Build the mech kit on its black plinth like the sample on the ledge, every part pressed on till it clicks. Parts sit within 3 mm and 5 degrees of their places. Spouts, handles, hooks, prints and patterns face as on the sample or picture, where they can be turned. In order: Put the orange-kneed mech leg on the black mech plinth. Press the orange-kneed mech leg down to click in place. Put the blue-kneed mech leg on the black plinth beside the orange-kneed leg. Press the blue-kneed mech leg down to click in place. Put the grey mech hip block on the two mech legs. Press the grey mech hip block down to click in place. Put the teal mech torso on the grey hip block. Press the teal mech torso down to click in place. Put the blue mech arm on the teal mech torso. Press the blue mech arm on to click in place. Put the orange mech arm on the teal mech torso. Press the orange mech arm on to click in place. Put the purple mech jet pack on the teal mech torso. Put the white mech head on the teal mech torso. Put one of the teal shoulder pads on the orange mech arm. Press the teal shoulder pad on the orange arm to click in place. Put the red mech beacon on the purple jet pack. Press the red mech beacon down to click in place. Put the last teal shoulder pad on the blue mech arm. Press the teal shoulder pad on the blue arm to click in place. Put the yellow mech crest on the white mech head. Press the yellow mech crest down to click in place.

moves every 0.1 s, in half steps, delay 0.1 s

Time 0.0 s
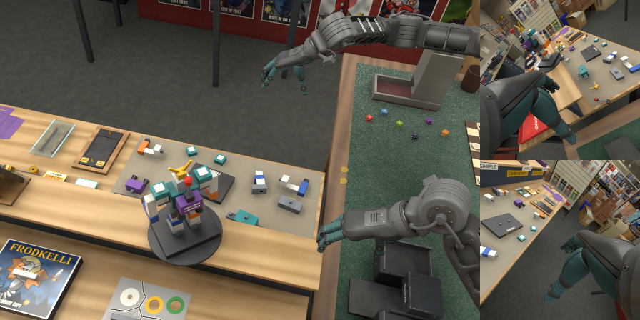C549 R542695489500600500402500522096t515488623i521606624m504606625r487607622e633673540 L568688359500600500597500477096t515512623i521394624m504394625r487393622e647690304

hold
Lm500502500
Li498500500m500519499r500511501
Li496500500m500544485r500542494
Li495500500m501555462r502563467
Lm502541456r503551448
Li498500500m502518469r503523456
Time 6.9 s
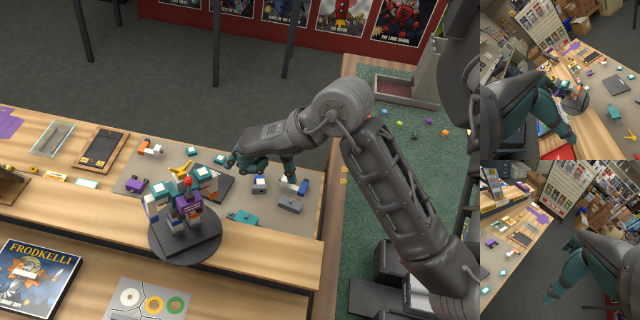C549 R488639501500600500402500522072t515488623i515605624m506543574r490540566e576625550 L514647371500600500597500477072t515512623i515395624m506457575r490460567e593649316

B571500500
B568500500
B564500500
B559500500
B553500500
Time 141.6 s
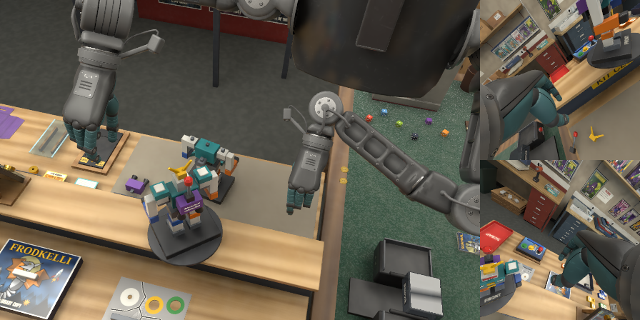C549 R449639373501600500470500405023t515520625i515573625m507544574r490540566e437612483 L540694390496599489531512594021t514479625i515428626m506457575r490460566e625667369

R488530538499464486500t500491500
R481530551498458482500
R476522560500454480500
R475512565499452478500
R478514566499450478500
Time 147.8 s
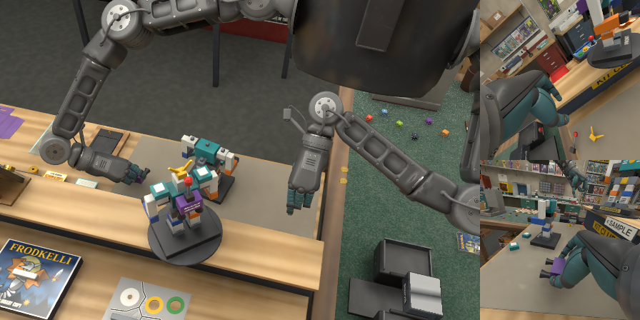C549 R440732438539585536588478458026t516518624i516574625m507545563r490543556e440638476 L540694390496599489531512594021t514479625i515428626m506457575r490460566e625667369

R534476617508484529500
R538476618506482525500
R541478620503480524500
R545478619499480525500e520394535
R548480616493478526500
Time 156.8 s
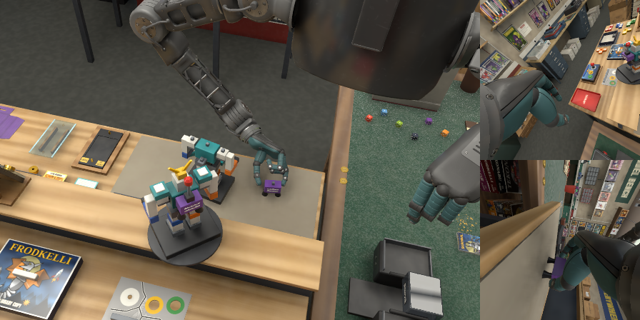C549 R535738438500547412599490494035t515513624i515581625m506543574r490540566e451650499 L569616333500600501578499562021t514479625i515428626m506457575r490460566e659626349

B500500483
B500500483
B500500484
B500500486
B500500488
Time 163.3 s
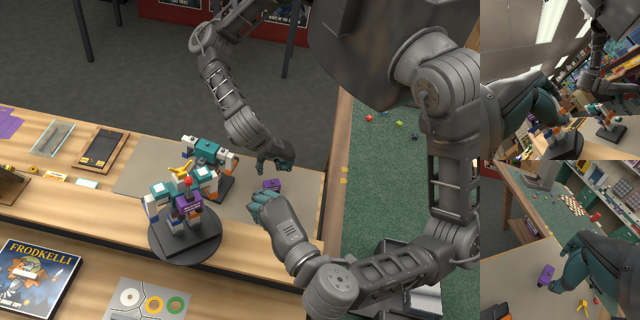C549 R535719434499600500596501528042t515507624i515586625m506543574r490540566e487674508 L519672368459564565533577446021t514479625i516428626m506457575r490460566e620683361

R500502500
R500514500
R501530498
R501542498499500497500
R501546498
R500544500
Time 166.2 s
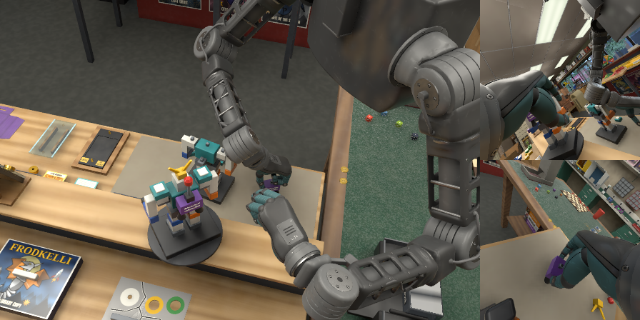C549 R536734434501600500596499528024t515518624i516573625m506543570r490540562e491677508 L519672368459564565533577446021t514479625i516428626m506457575r490460566e620683361

Rt501517497m500500497r500500497
R500498500
R500488500m500500497r500501497
R498474499
R495448490
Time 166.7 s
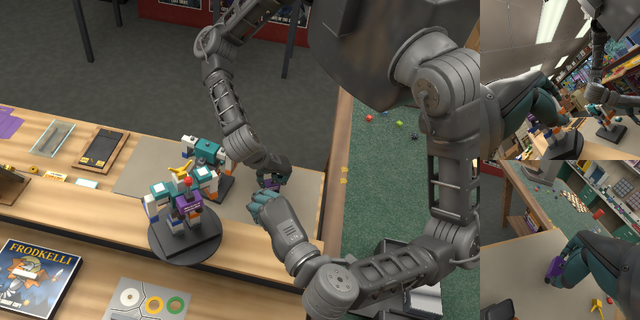C549 R536733434501600500596500528025t515518624i516573625m506543566r490541558e491677508 L519672368459564565533577446021t514479625i516428626m506457575r490460566e620683361

R491424480500502500500m500501498r500501499
R483402466500508500500
R478392456501512498500
R473388448501514498500m500501499r500501499
R470388446500514500500
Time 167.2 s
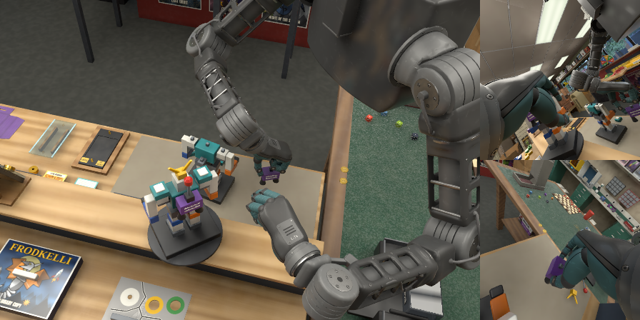C549 R532710426501600500597499523025t515518624i516573625m506544563r490542556e486672503 L519672369459564565533577446021t514479625i516428626m506457575r490460566e620683361

R467388447500514500500
R464390447500514500500
R462392448500516500500e470446450
R455392451500518500500e454422460
R442396457500522500500e446406476
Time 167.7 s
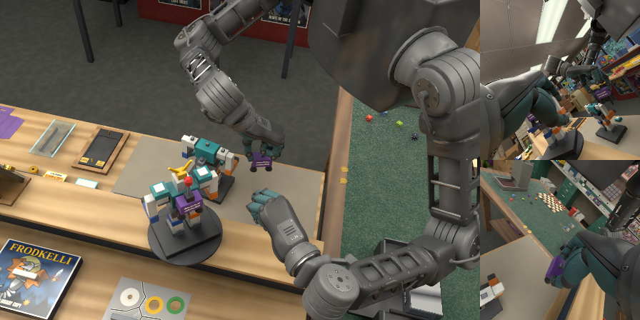C549 R522682412500600500600500509025t515518624i516573625m506545563r490543556e480662490 L520672368459564565533577446021t514479625i516428626m506457575r490460566e620683361

R431408467500528500500e458422493
R417446493500532500500e469458530
R408490523499534497500
R412536551500532500500
R425568564500526500500
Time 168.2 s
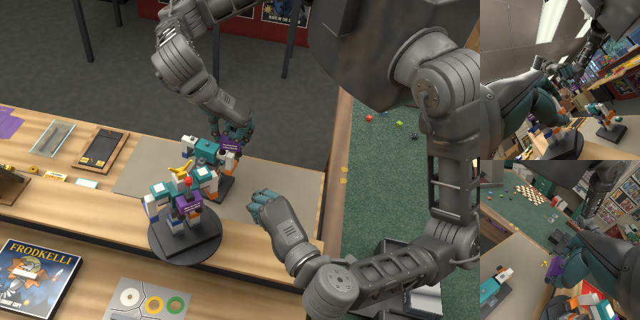C549 R502668410501600500598499482025t515518624i516573625m506545563r490543556e470647492 L519672368459564565533577446021t514479625i516428626m506457575r490460566e620684361

R441588569500520500500
R449594567500518500500
R459594559500516500500
R466588547502514501500
R478572531502512501500
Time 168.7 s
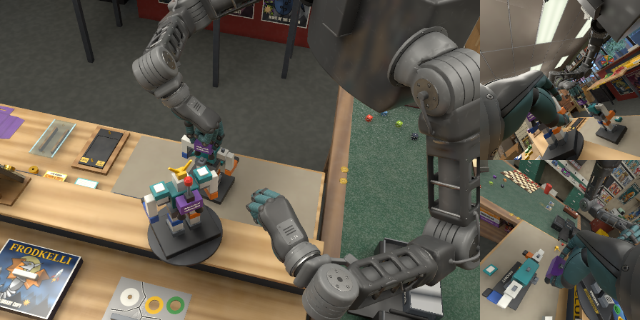C549 R488690427501600499594499465025t515518624i516573625m506545563r490543556e473655517 L519672369459564565533577446021t514479625i516428626m506457575r490460566e620683361

R488554519499510502500
R495530508
hold
hold
hold
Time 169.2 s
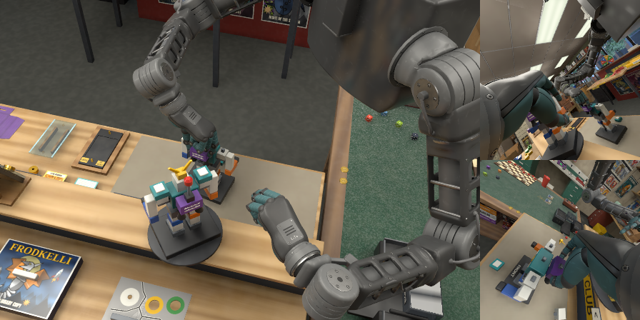C549 R486700430500600499592499460026t515518624i516573625m506545563r490543556e476658524 L519672368459564565533577446021t514479625i516428626m506457575r490460566e620683361

hold
hold
R504502498507502500500
R507504497512504500500
R505508496
R503510499
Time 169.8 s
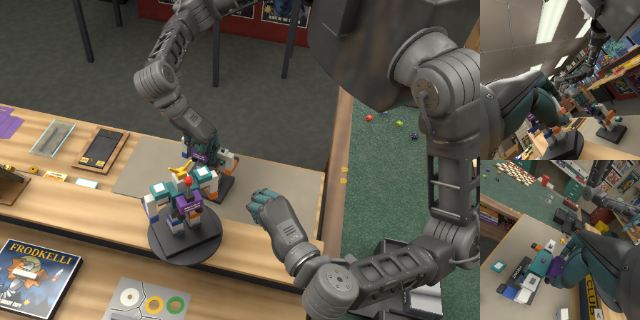C549 R487700430500600504591501459026t515518624i516573625m506545563r490543556e475658523 L519672368459564565533577446021t514479625i516428626m506457575r490460566e620683361

R500508500
R500506500
hold
hold
hold
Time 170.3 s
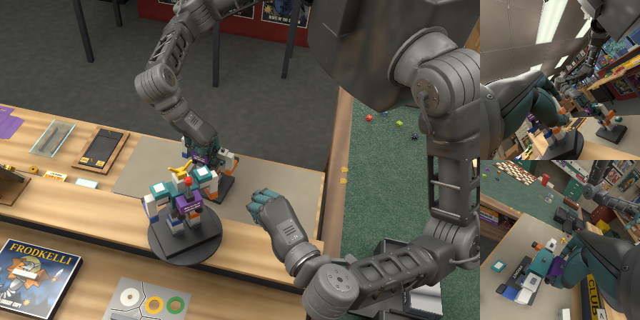C549 R487702430500600504591502459026t515518624i516573625m506545563r490543556e476658522 L519672368459564565533577446021t514479625i516428626m506457575r490460566e620683361

R499502502
hold
R499504502
R499506502t502518496
R500508500
R500508500
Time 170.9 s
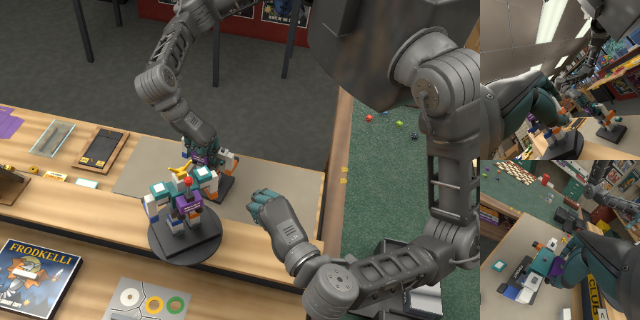C549 R487703430500600504591501459026t515518624i516573625m506545563r490543556e476659523 L519672368459564565533577446021t514479625i516428626m506457575r490460566e620683361

R500512500
R499512502
hold
R501508503
hold
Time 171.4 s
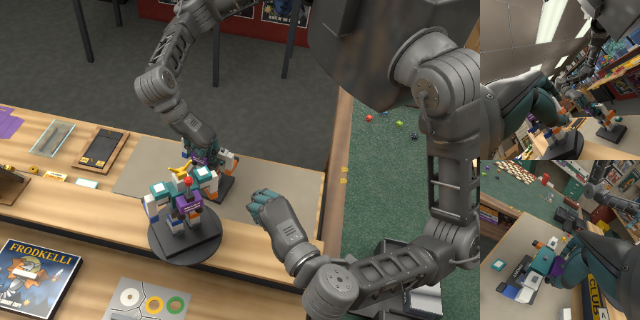C549 R486704430500600504591501459026t515518624i515573625m506545563r490543556e476659522 L519672368459564565533577446021t514479625i516428626m506457575r490460566e620683361

hold
Rt503527494i503474493m500500501
R501510503t504534490i504467489
R502512504502500501500
R502516504502500504500i505467489
R504518505m500500499
R503520507502500504500
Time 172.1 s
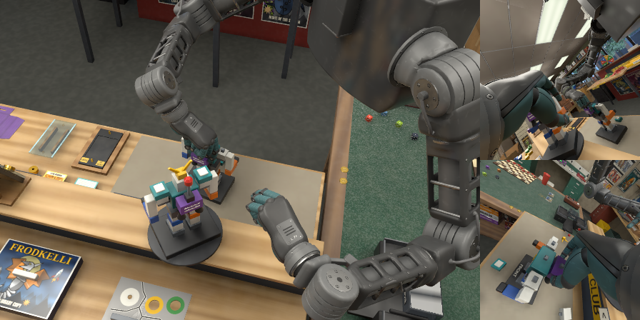C549 R486704430499600504591502459025t515519624i514573625m506545563r490543556e476659522 L519672368459564565533577446021t514479625i516428626m506457575r490460566e620683361

R503520507502500504500
R503522507502500504500
hold
hold
hold
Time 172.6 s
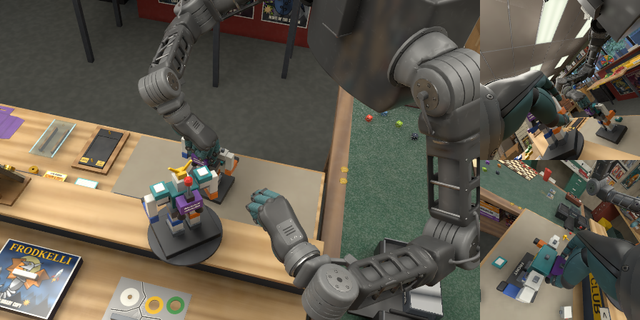C549 R487705430496600504591505459025t515519624i514573625m506545563r490543556e476659523 L519672368459564565533577446021t514479625i516428626m506457575r490460566e620683361

R501514506t502531491i505469490
R501512506501500498500t502529492i505471491
R500510504502500497500t502527493i505473492
R500508504500500496500t502526494i505474493
R501506503t502525494i504474493
R501504503499500497500i503475493
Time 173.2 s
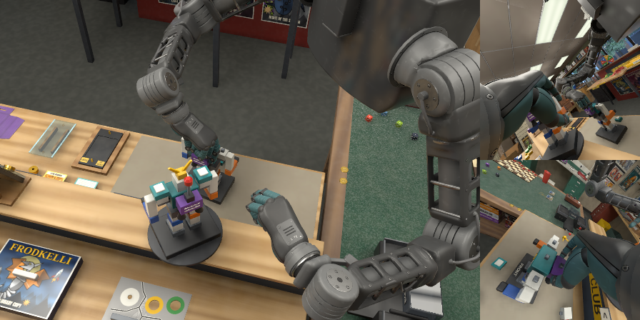C549 R486705430499600504591503459025t515519624i516573625m506545563r490543556e476659523 L519672368459564565533577446021t514479625i516428626m506457575r490460566e620684361

Rt502524494
R499504502501500498500
hold
Ri502476494
Rt502518496i502482496
Rt501506499i501494499
R500502500t500499500i500501500
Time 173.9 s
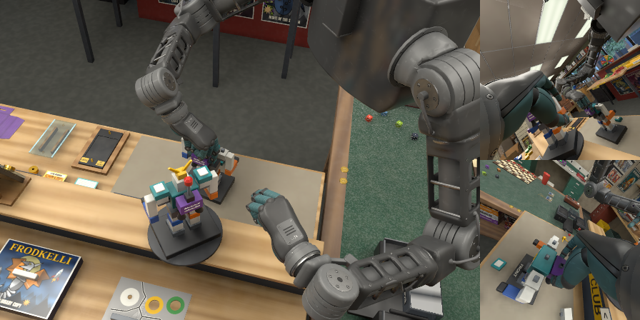C549 R486705430500600504591502459027t514518624i516575625m506545562r490543556e476659523 L519672368459564565533577446021t514479625i516428626m506457575r490460566e620683361

Rt500497500i500503500
Rt500495500i500504500
R500492500t501493500i500507500m500499505r500498504
R498482499t501495500i500505500m500499506r500497506
R498472499t500498500m500500506r500497507
R500470500i499500500m500500506r500499506
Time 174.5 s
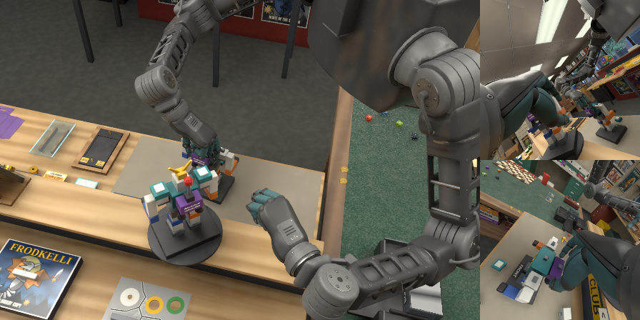C549 R486703430500600504591502459037t515511624i516582625m506544567r490540560e476659522 L519672368459564565533577446021t514479625i516428626m506457575r490460566e620683361

R500478500t500501500m500500505
Rm500499504r500501503
hold
Rm500500501
R500498500
R500488500t501505500i501495500r500500499
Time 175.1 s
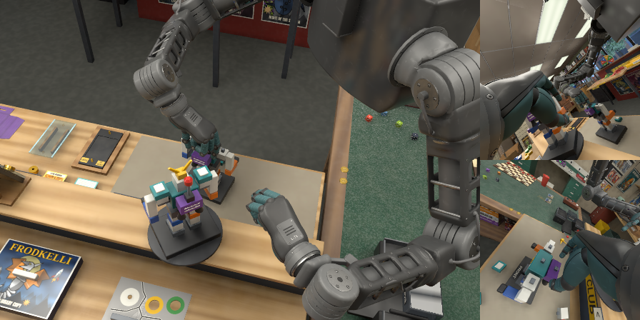C549 R486699430500600504591502459036t515512624i515582625m506543574r490540566e475658522 L519672368459564565533577446021t514479625i515428626m506457575r490460566e620683361

R500472500t500503500i500497500r500499500
R494450499496498500500t500507500i500494500r500500499
R487432494488492500500t500500501i500501500r500500501
R474424489474484500500t500499500i500501500
R463432484462478500500
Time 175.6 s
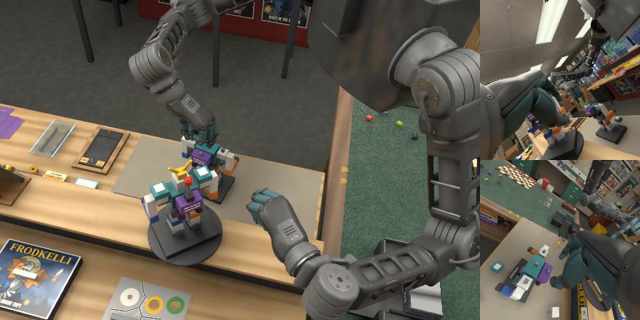C549 R485688429500600498593500462029t515516624i515578625m506544574r490540566e474655522 L519672368459564565533577446021t514479625i516428626m506457575r490460566e620683361

R452464482454476502500t500499500
R450500478450476504500
R451542477454480507500
R454574479457484509500
R459600482463486510500
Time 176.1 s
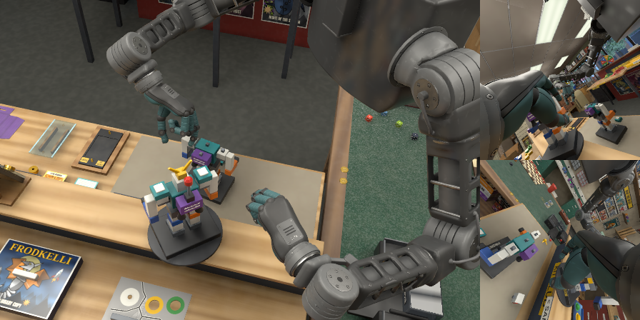C549 R472686422501591459598491483031t515515624i515579625m506544574r490540566e475657524 L519672368459564565533577446021t514479625i516428626m506457575r490460566e620683361

R466612483468490511500
R470618484472492511500
R475618484477494511500
R479610485481496512500
R484598483482496510500
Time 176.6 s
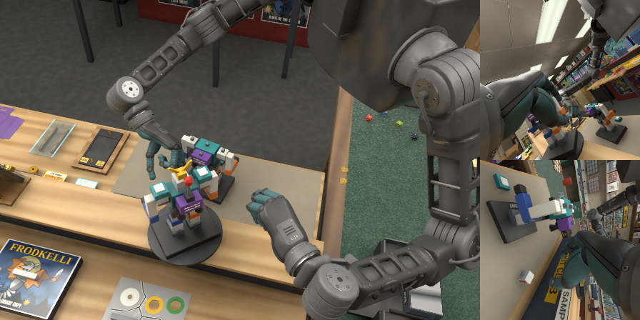C549 R464714417498577436600496493031t515515624i515579625m506544574r490540566e483668523 L519672368459564565533577446021t514479625i515428626m506457575r490460566e620683361

R490576482486496508500e513518475
R495554485491498506500
R495526492495500504500
R499510497
hold
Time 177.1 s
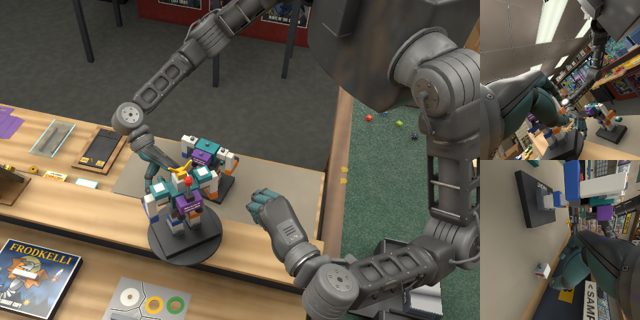C549 R462729413496570429600500495031t515515624i515579625m506544574r490540566e487673517 L519672368459564565533577446021t514479625i515428626m506457575r490460566e620684361

hold
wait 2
R500512496
R500524488
R501534479
R500536477
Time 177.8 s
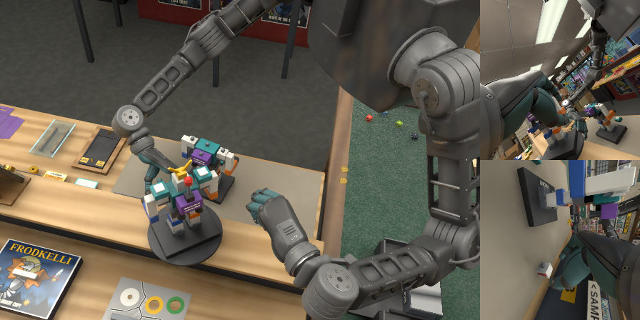C549 R462731412496570429600500495031t515515624i515579625m506544574r490540566e487673515 L519672369459564565533577446021t514479625i516428626m506457575r490460566e620684361

R499538478
R499536483
R498528487
R499518490
R500510496
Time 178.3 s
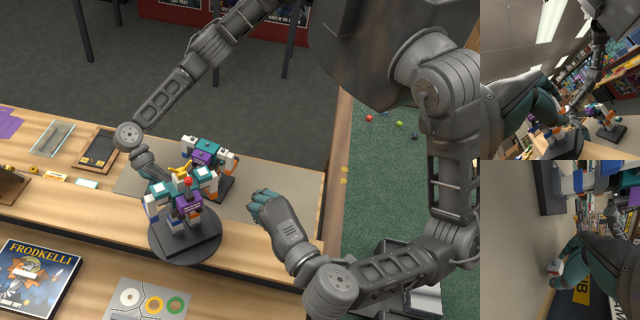C549 R462740407496570429600500495031t515515624i515579625m506544574r490540566e488675506 L519672368459564565533577446021t514479625i516428626m506457575r490460566e620684361

hold
hold
hold
Rt500505500i500495500
hold
Rt500505500i500495500
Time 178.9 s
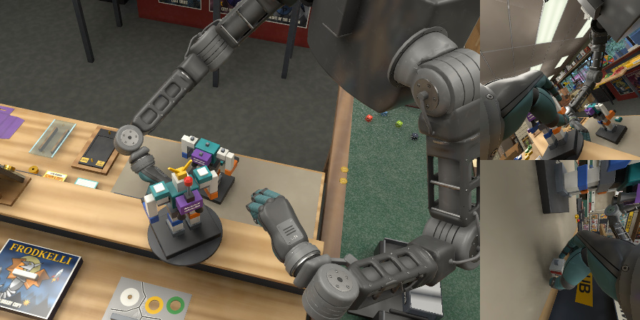C549 R462742406496570429600501495030t515516625i515578625m506544574r490540566e489675505 L519672368459564565533577446021t514479625i516428626m506457575r490460566e620684361

Rt500505500i500495500
Rt500504500i500495500
Rt500504500i500495500
Rt500505500i500495500
Ri500495500
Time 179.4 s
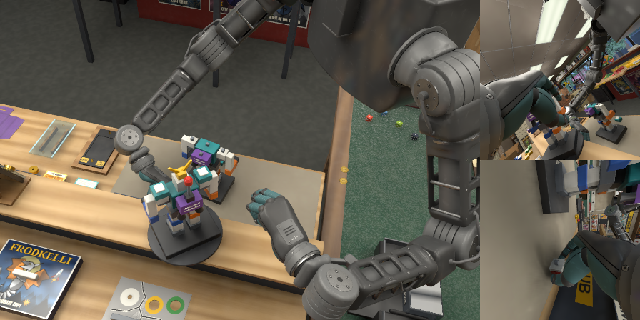C549 R462742406496570429600501495019t515523625i515570625m506544574r490540566e489675505 L519672368459564565533577446021t514479625i516428626m506457575r490460566e620684361

Rt500505500i500495500
Rt500504499i500495499r500500499
Rt501510497i502489497m500500498r500500497
Rt501517495i502483494m500500497
Ri502484495m500500497r500500497
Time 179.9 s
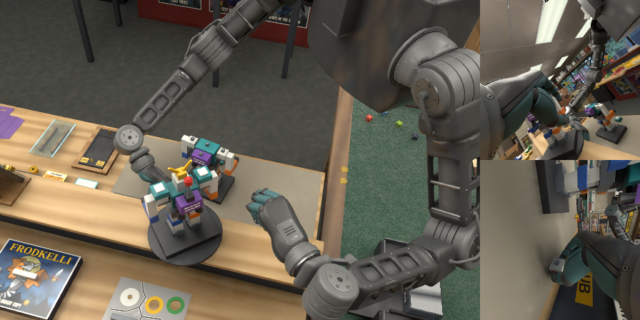C549 R462742406496570429600501495014t515526624i515566626m506544573r490540565e489675505 L519672368459564565533577446021t514479625i516428626m506457575r490460566e620684361

Rt501518495i502483495m500500497r500500497
Rm500500497r500500497
Rm500500497r500500497
Rm500500497r500500497
R500498500
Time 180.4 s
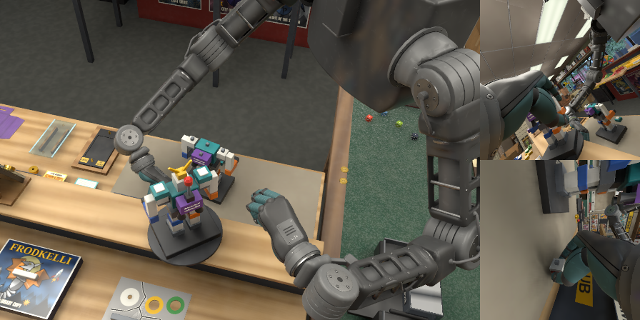C549 R462742406496570429600501495013t515526624i515566625m507544568r490540560e489675505 L519672368459564565533577446021t514479625i516428626m506457575r490460566e620684361

R500488500m500500497r500501497
R499476502
R497462508503506495500m500500497
R495454516508512486500m500501498r500501499
R494462525515522476500
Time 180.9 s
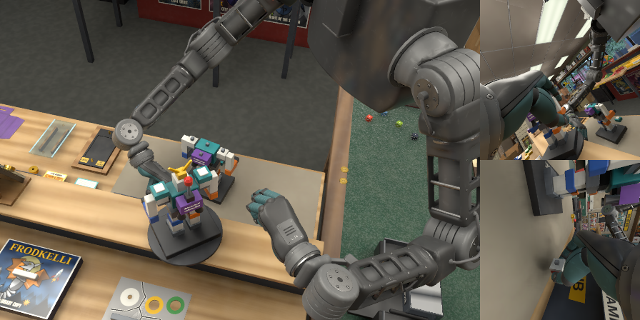C549 R462736407496572430600498492013t515526624i515566625m507544564r490541557e488675508 L519672368459564565533577446021t514479625i516428626m506457575r490460566e620684361

R494476532523530467500
R493490538528534463500e494492529
R491494541528534463500e494490529
R491494541526534462500e496492528
R491496541526534462500
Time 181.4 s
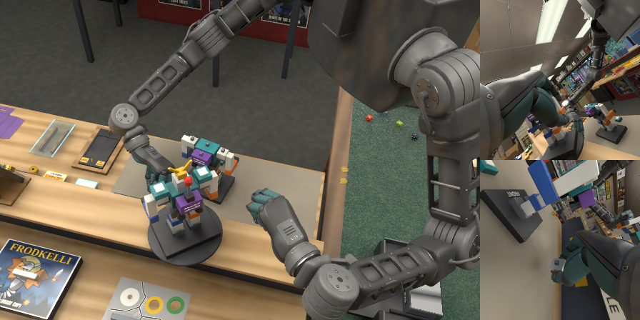C549 R460731417502585448589475463014t515526624i515566625m507545563r490542556e486673516 L519672368459564565533577446021t514479625i516428626m506457575r490460566e620684361

R491498541528534463500
R491498541528534463500
R489498540528534463500
R489498540526534462500
R487496539526536462500
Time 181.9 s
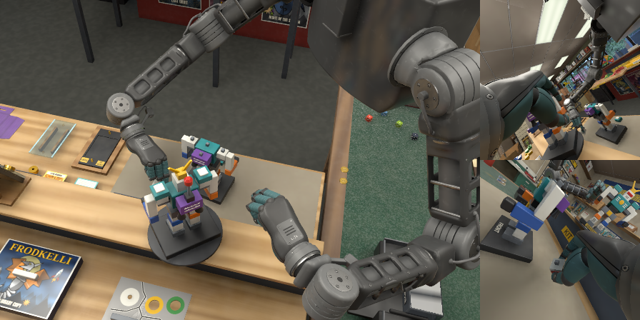C549 R458731429519592467562463431014t515526624i515566625m507545563r490542556e486671522 L519672368459564565533577446021t514479625i516428626m506457575r490460566e620684361

R489498540528536463500
R489498540528534463500
R487498539527534465500
R486498541527534465500e495486527
R486500541528534463500e496484526
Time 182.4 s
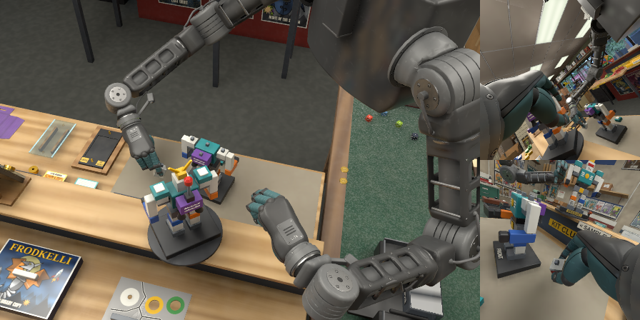C549 R456730440541589480524468408014t515526624i515566625m507545563r490542556e487670529 L519672368459564565533577446021t514479625i516428626m506457575r490460566e620684361

R486504541528534463500e498488522
R487508537526534462500e501492517
R490518531524532465500
R491526523523528470500
R494530513519522477500
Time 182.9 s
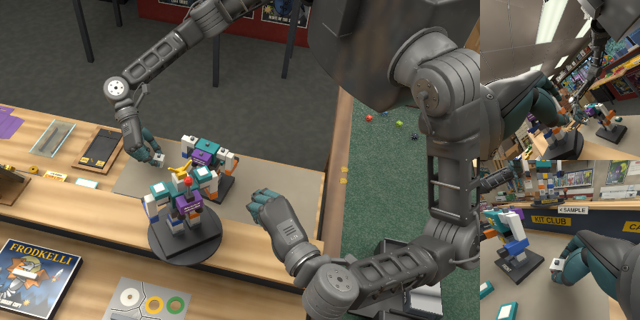C549 R453732449564576484488489401014t515526624i515566625m507545563r490542556e486667534 L519672369459564565533577446021t514479625i516428626m506457575r490460566e620684361

R497526505512516484500
R499516502505508492500
hold
R500500500
hold
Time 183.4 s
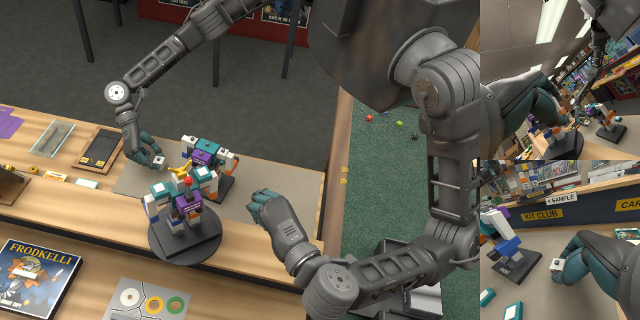C549 R453736450570570484478499402014t515526624i515566625m507545563r490542556e486668532 L519672368459564565533577446021t514479625i515428626m506457575r490460566e620684361

R502502501
R503506502502500501500
R505512503
R505516503
R504516500500498500500
R503514499
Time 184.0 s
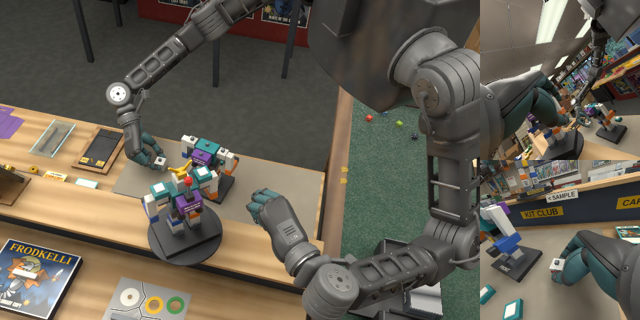C549 R454738451569570484478500402014t515526624i515566625m507545563r490542556e487669532 L519672368459564565533577446021t514479625i516428626m506457575r490460566e620684361

R500512500
R500508500
R500504500
hold
R500502500
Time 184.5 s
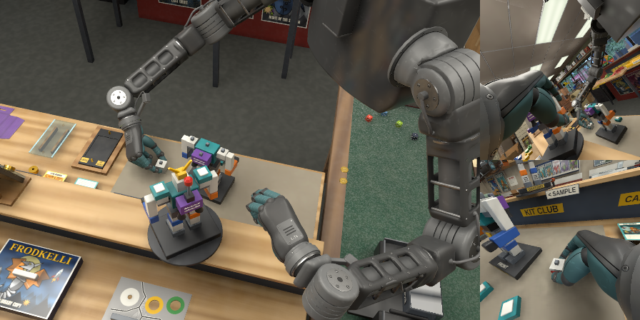C549 R454741451569570485479500402014t515526624i515566625m507545563r490542556e487670530 L519672368459564565533577446021t514479625i516428626m506457575r490460566e620684361

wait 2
Rt500509498i501491498
R501502503t499500500i500500501
Rt500498500i500502500
Rt500496500i500504500
Rt500490500i500510499m500500502r500499502
Rm500499506r500499505
Rt500495500i500506500m500500506r500498506
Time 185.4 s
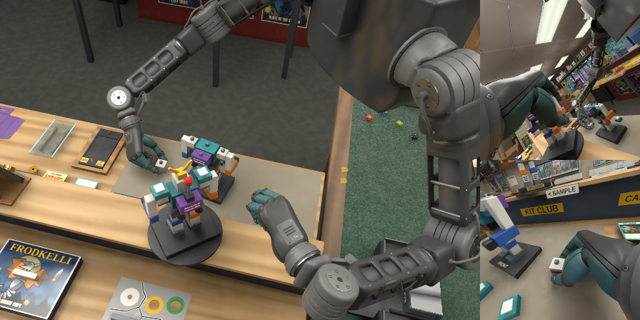C549 R454741451569570485479500402022t515521624i515571626m507545564r490542556e487670530 L519672368459564565533577446021t514479625i516428626m506457575r490460566e620684361

Rm500500506r500499506
R500492500t500499500i500501500m500499505r500500505 L500508507500494500500
R500478500m500499504 L499522521500482500500
R499462502498496503500r500500502 L500542542500468500500
R502446501496486507500 L499558558500458500500
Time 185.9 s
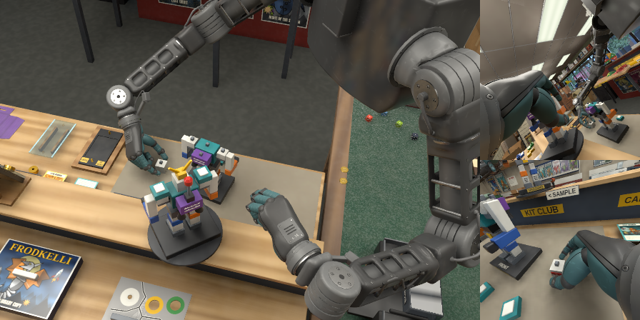C549 R454739451569570485479500402030t515516624i515578625m507543573r490541565e487669532 L519674370455564562536577447021t514479625i515428626m506457575r490460566e622684364

R503446499492472514500 L499572570500452500500
R502458497487458520500m500500501 L496580578500450500500e572490641
R502470497484448525500 L498584583500450500500e577470623
R504478498484446525500 L499586584500452500500e576456597
R504482498484446525500 L499584582498454499500e563454577
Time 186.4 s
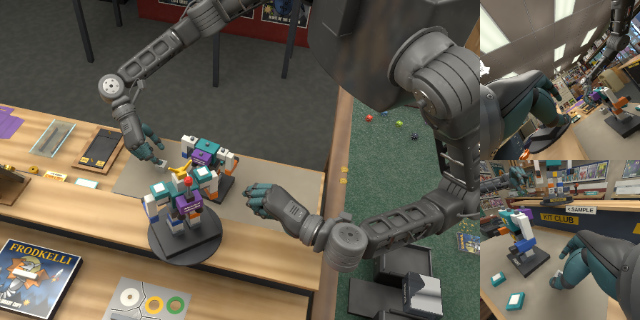C549 R454728451561579497508490401030t515515624i515578625m507543574r490540566e484665531 L517692387434564539555577467021t514479625i515428626m506457575r490460566e640684396

R504482498484446525500 L498578576498458499500e543460564
R504482498483446527500 L498566564500464500500e524472557
R504482498483446527500 L498550548500472500500e508482552
R504484500484446525500 L498532529498484499500e499490539
R503482499484446525500 L499514513498494499500e497496520
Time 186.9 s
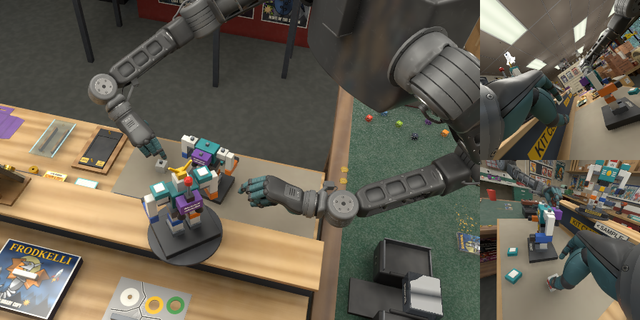C549 R455724452539592508556483419030t515515624i515578625m507543574r490540566e479662526 L516710404424564514563577488021t514479625i515428626m506457575r490460566e650675413

R504484498483446527500 Le501500503
R506486499483448527500
R503494502486450527500
R503506502488454523500
R502518501488460519500e496494500
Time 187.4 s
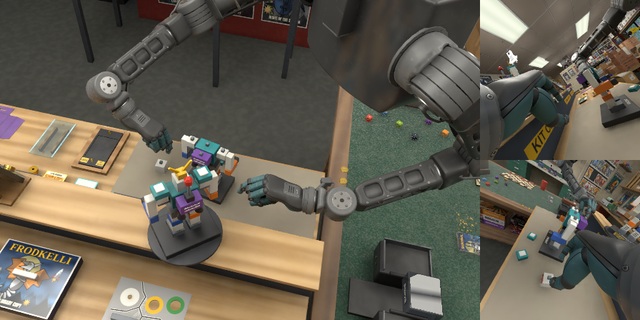C549 R455721452512599506590492457030t515515624i515578625m507543574r490540566e477659525 L516712405424564511563577490021t514479625i515428626m506457575r490460566e650674415

R504528500492470514500 L500500500
R502524501495482508500
R500514500
hold
R500500500500500500500
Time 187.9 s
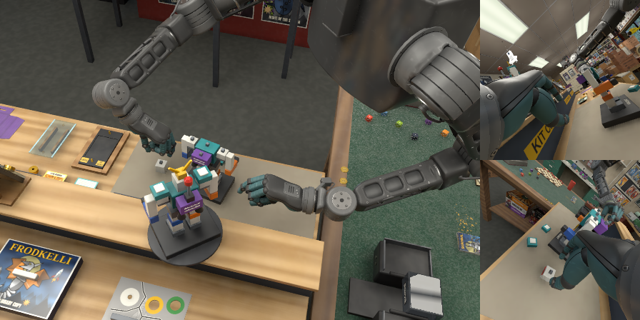C549 R455726452500600501598500479030t515515624i515578625m507543574r490540566e477659524 L516712405424564511563577490021t514479625i515428626m506457575r490460566e650674415

hold
R500506500
R500520500
R501534498498500499500
R504542498
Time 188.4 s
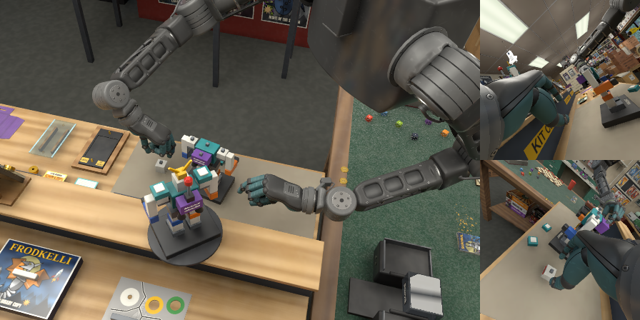C549 R454728452500600501598500479030t515515624i515578625m507543574r490540566e477660524 L516712405424564511563577490021t514479625i515428626m506457575r490460566e650674415

R504544498
R501542498
R498536499
R500528500500500500500
R500516500
